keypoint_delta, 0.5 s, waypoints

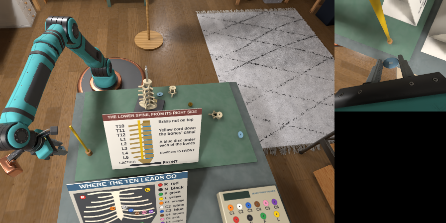R -409 801 315, 27 94 21, 64 -1 -77, 40. Base. Camera 989, 3 84 53, 100 -4 0

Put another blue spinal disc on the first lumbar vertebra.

R530402581416504470450505567 B500500500
